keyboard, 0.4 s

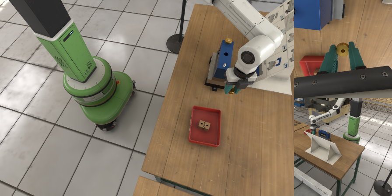R 303 652 383, 1 100 0, 100 -1 -2, 28. Base. Camera 1561, -7 87 48, 100 8 0

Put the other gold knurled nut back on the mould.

> a8 r68 w20 q45 x28
